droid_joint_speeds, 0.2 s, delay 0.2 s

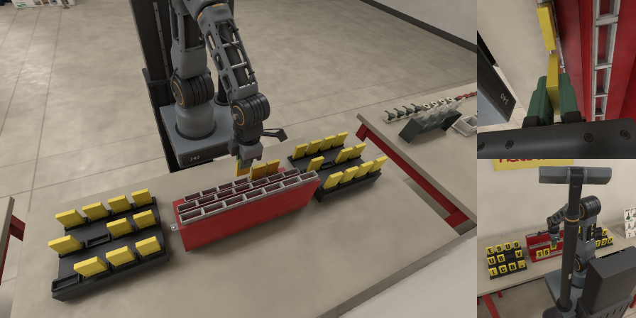R joints -11 -1 136 0 45 -77, 351 58 133, 0 0 -100, 100 -4 0, 11. Torso joints 473. Base. Camera 730 -173 658, -57 32 -76, 42 91 6

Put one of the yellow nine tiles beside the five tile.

[-0.01, 0.03, 0.01, 0.00, -0.04, 0.01, 1.00, 0.000, 0.000, 0.000, 0.00]
